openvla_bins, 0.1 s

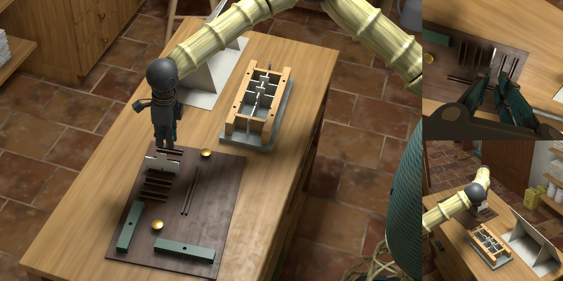R -126 -6 1778, -1 70 72, 22 -70 68, 18. Camera 1415, 2 -70 -72

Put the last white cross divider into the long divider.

126 133 131 128 128 128 41
